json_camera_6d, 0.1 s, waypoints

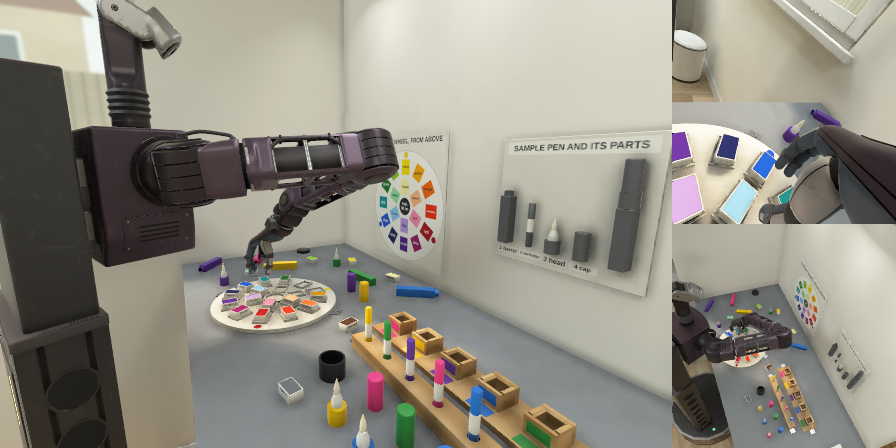R -195 116 868, -5 99 9, -85 -9 52, 36, tips 12 15 105, 20 63 105, 6 64 105, -8 34 55, -18 33 50. Base. Camera 349, -1 -98 -19
{"arm": {"position": [-0.195, 0.116, 0.868], "rotation": [-0.522, 0.051, -0.852, -0.852, -0.086, 0.517], "gripper": 0.036, "thumb": [0.012, 0.015, 0.105], "index": [0.020, 0.063, 0.105], "middle": [0.006, 0.064, 0.105], "ring": [-0.008, 0.034, 0.055], "little": [-0.018, 0.033, 0.050]}, "base": [0.000, 0.000, 0.000]}

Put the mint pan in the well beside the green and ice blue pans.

{"arm": {"position": [-0.230, 0.102, 0.943], "rotation": [-0.817, 0.065, -0.573, -0.576, -0.146, 0.805], "gripper": 0.036, "thumb": [0.012, 0.014, 0.104], "index": [0.020, 0.063, 0.105], "middle": [0.006, 0.064, 0.105], "ring": [-0.009, 0.034, 0.055], "little": [-0.017, 0.033, 0.050]}, "base": [0.000, 0.000, 0.000]}
